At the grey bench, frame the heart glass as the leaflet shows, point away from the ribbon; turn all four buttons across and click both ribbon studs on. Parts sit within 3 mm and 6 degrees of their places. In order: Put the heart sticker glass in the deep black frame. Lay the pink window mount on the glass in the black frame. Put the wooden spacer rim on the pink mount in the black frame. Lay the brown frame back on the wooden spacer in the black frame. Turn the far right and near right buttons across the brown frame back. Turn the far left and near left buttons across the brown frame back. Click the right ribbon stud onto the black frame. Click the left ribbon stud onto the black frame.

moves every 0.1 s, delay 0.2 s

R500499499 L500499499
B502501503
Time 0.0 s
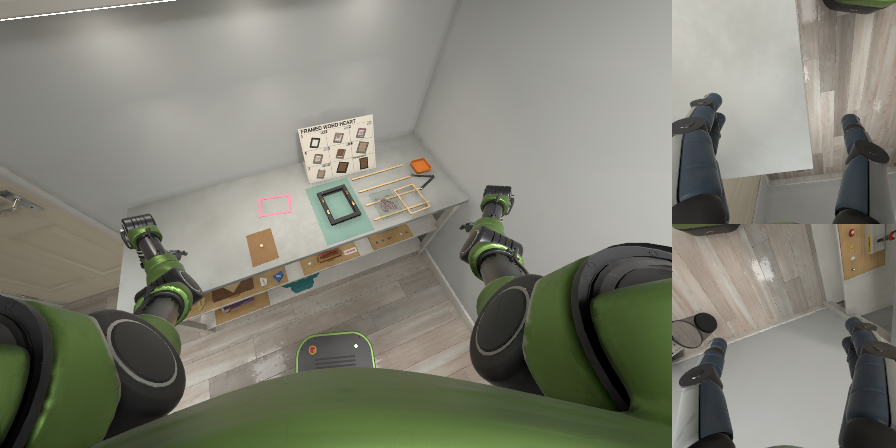C558 R642711357500600500492500600126t500425646i512574647m488574647e594626308 L344711326500600500508500400126t500575645i512426647m488426647e402635285 E495559

B508502512
L500500499 B517504524
B526507535
B534509546
B541511556
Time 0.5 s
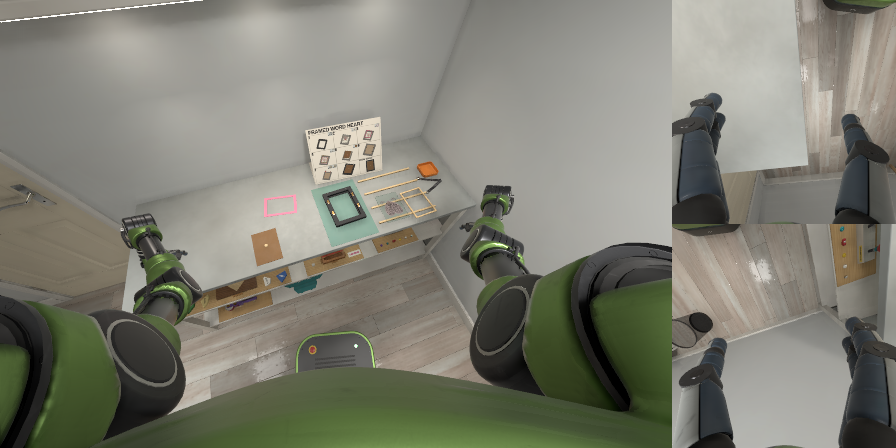C558 R642711358500600500492500600126t500425646i512574647m488574647e593625311 L343711328500600500508500400126t500575645i512426647m488426647e401635287 E495559

R497499501 B546513564
B550515569
B552516572
B553517574
B552517574
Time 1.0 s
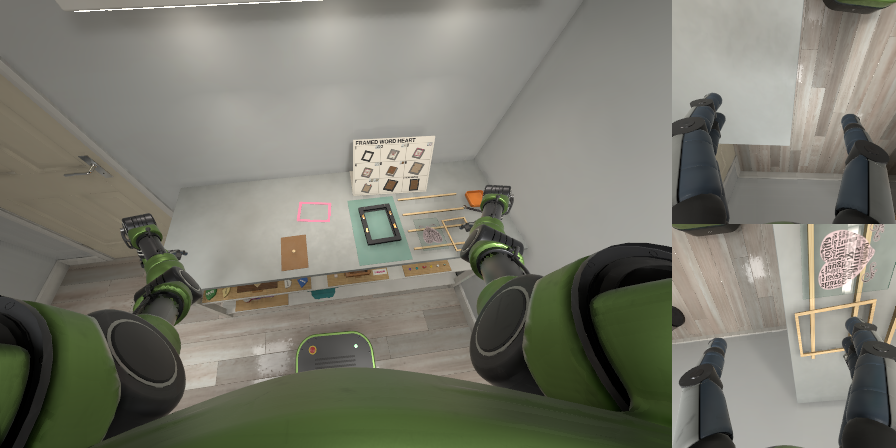C559 R642712357500600500492500600126t500425646i512574647m488574647e593626308 L344711326500600500508500400126t500575645i512426647m488426647e401635284 E495559

B551516572
B548514567
B543512560
B537511552
B530509542
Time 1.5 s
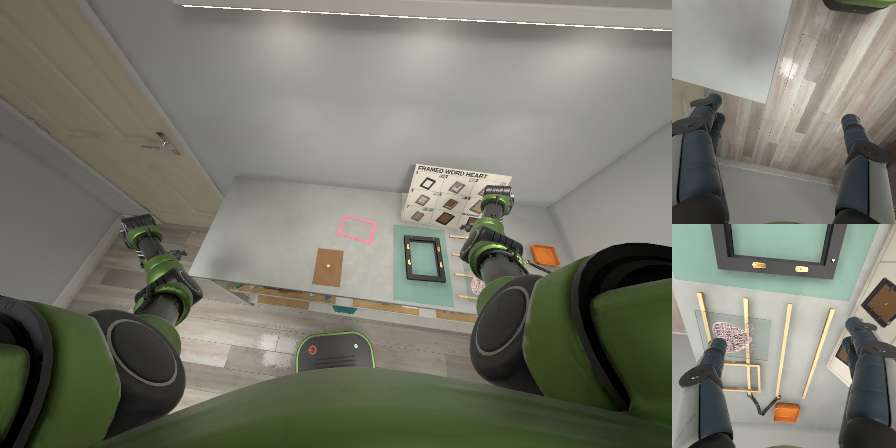C559 R642712356500600499492501600126t500425646i512574647m488574647e594626307 L344712326500600500508500400126t500575645i512426647m488426647e403635283 E495559

B522506531
B513503519
hold
hold
hold
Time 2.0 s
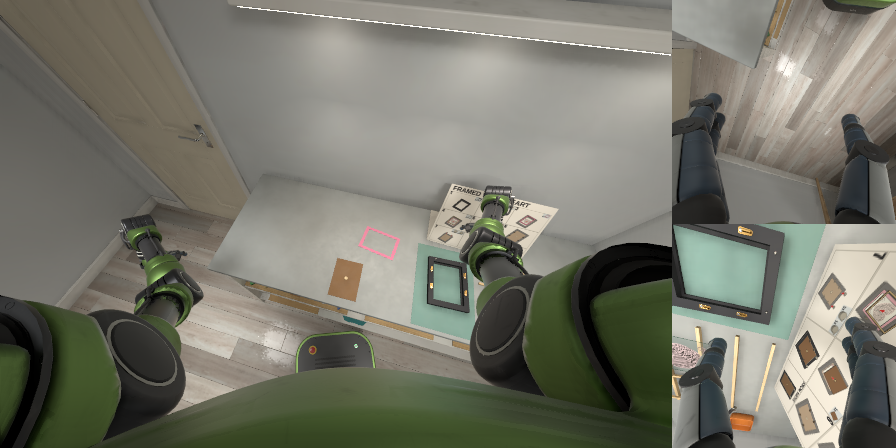C559 R643711356500600499492501600126t500425646i512574647m488574647e595626306 L344712325500600500508500400126t500575645i512426647m488426647e403636283 E495559

hold
hold
hold
hold
hold
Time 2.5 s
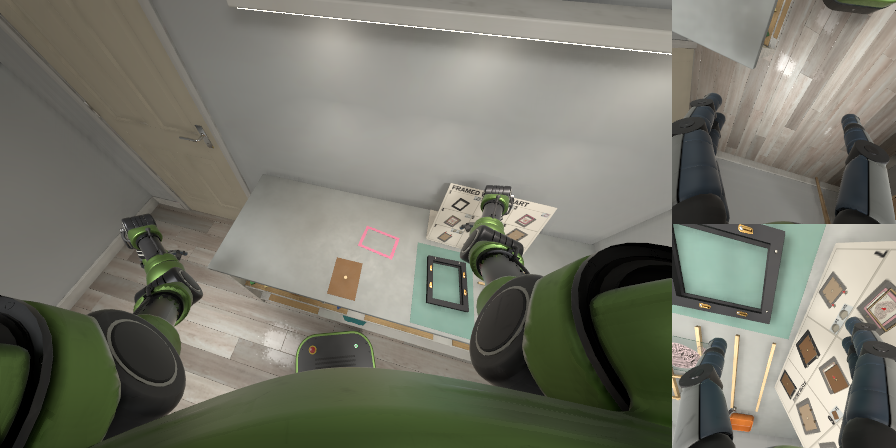C558 R642711357500600500492500600126t500425646i512574647m488574647e594626308 L344711327500600500508500400126t500575645i512426647m488426647e402635285 E495559

hold
hold
hold
hold
hold
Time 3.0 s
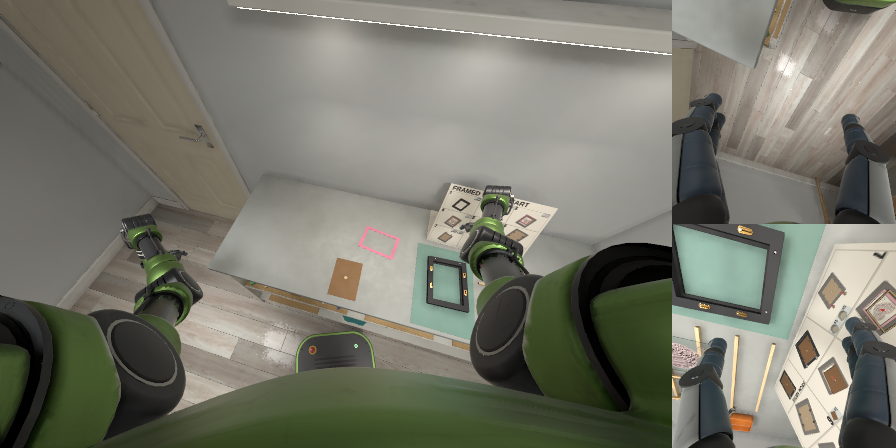C558 R642711357500600500492500600126t500425646i512574647m488574647e594626308 L344711327500600500508500400126t500575645i512426647m488426647e402635285 E495559

E489497
E467491
E444485
E437483
E452487
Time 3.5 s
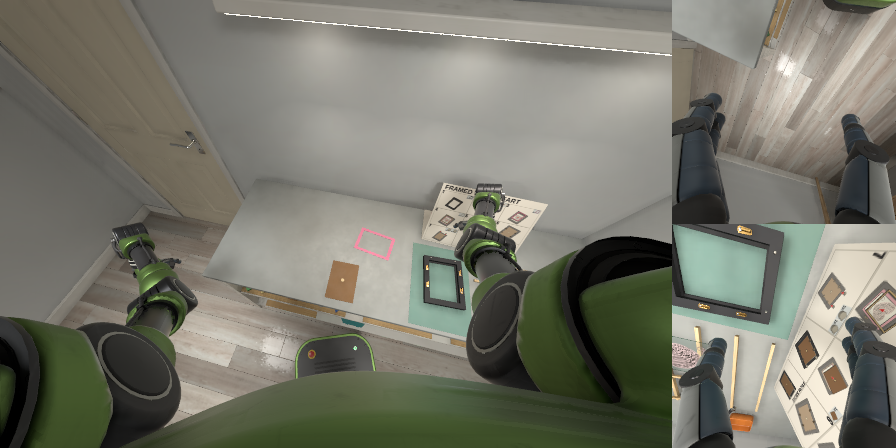C557 R630712370500600500482500598126t500425646i512574647m488574647e586626317 L336712310500600500518500402126t500575645i512426647m488426647e398636274 E490558

hold
hold
hold
hold
hold
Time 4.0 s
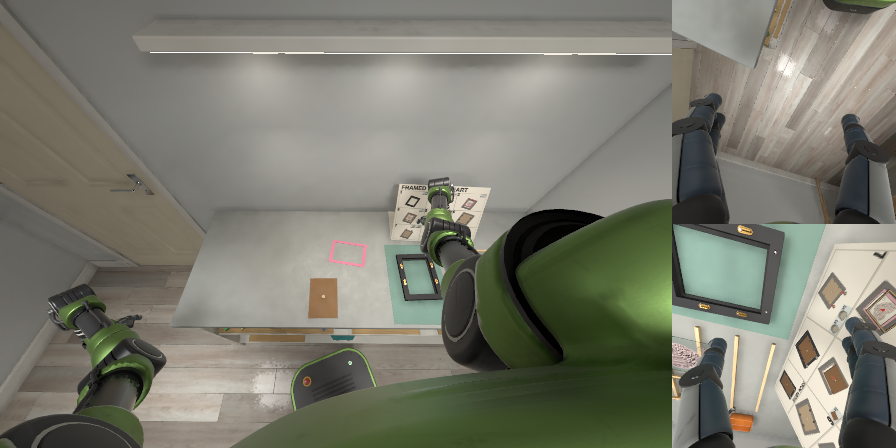C554 R605712389500600500466500594126t500425646i512574647m488574647e572627329 L326712281500600500534500406126t500575645i512426647m488426647e393636256 E480555

hold
R504501493500497500500t500503500i500497500m500497500
R509503487500494500500t500510500i500495500m500495500
R519508477500488500500t500505500
R526511469500483500500t500504500i500496500m500496500
R532514462500479500500t500503500i500496500m500496500
R534514459501478500500i500496500m500496500
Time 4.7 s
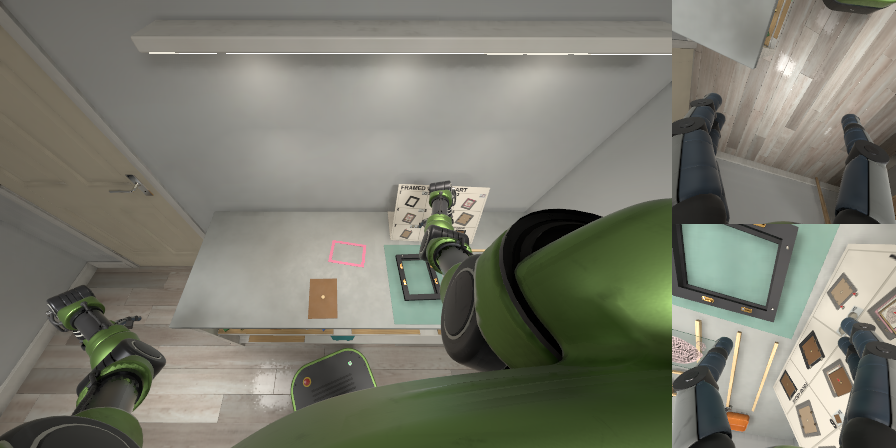C554 R611715383500600500455500590119t500432646i512568647m488568647e572633322 L326712281500600500534500406126t500575645i512426647m488426647e393636256 E480555

R535515458501477500500t500508501i500495501m500495501
R535515458500477500500t500500499i500499500m500499500
R535515458500477499500t500506501i500495501m500495501
R535515458500477499500t500497499i500501499m500501499
R535516458500477499500i500501499m500501499
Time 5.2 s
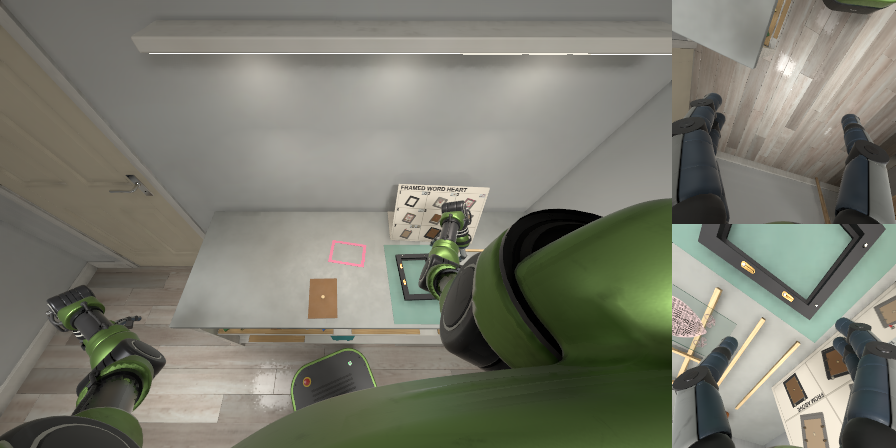C554 R625721366499600500428499570109t500437646i512563647m488563647e571644306 L326712281500600500534500406126t500575645i512426647m488426647e393636256 E480555

R535516458500477499500
R535516458501477500500
R535516458501477500500
R535515458501477500500
R535515459500477499500
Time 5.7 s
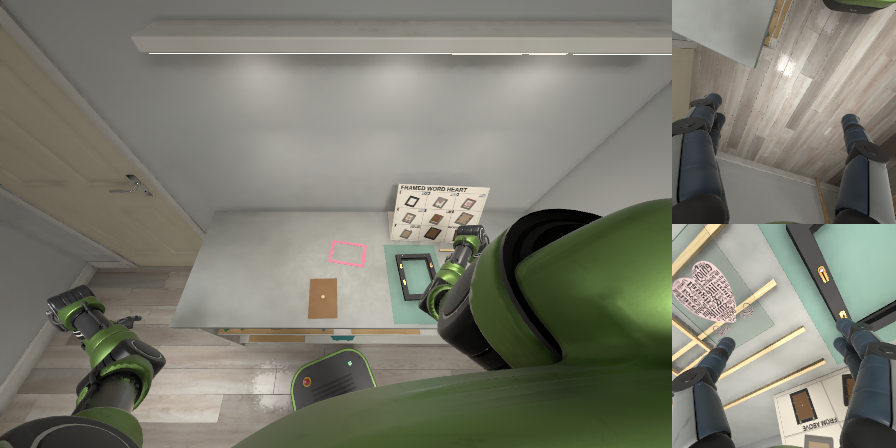C554 R640728349498600500409499541112t500435645i512564647m488564647e571650292 L326712281500600500534500406126t500575645i512426647m488426647e393636256 E480555

R535515459500477499500
R534516461500478499500
R528520466500482499500
R522524473500486499500
R513524484
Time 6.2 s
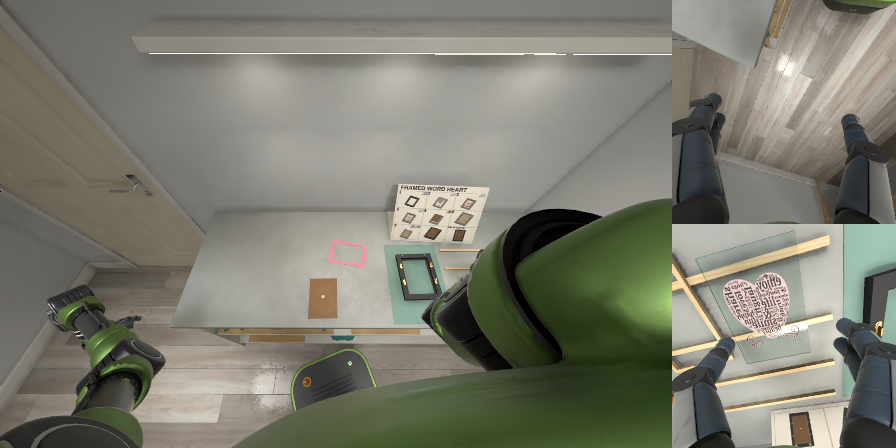C554 R654735332499600499400499510112t500435645i512564647m488564647e573651285 L326712281500600500534500406126t500575645i512426647m488426647e393636257 E480555

R506521492501496500500
R502513497
hold
hold
hold
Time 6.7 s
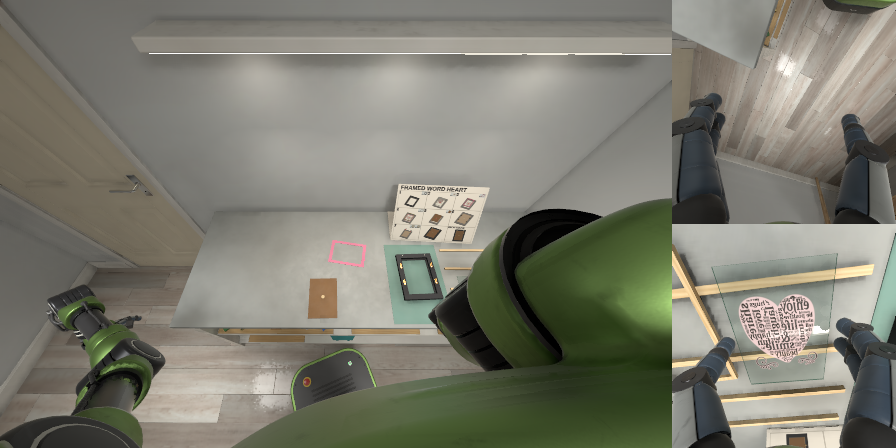C554 R657743328499600500400499502112t500435645i512564647m488564647e576650285 L326712281500600500534500406126t500575645i512426647m488426647e392636257 E480555

hold
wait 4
R501503498
R501507498
R502510498
R501511499
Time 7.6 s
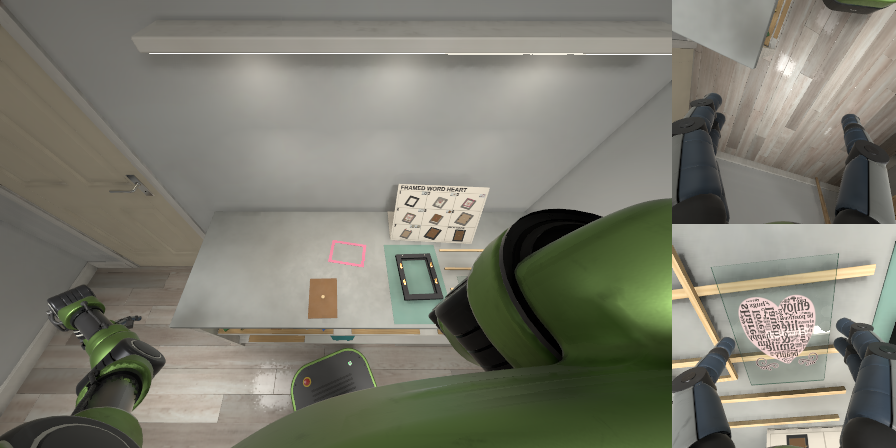C554 R658744328499600500400499503112t500435645i512564647m488564647e577650285 L326712281500600500534500406126t500575645i512426647m488426647e393636257 E480555

R501511499
R501509499
R500506499
hold
hold
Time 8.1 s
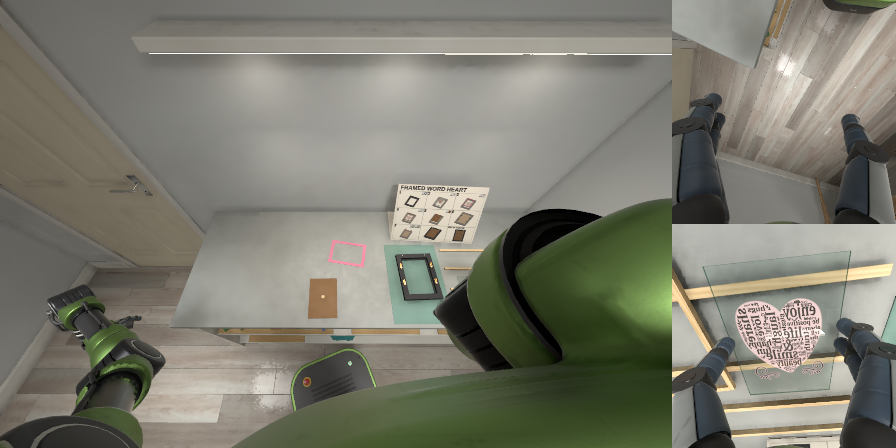C554 R658748328499600500400499503112t500435645i512564646m488564646e580648287 L326712281500600500534500406126t500575645i512426647m488426647e393636257 E480555

Rt500505500i500495500m500495500
Rt500513500i500487500m500487500
hold
Rt500509501i500493501m500493501
R500502498t500522501i500483502m500483502 L501499499
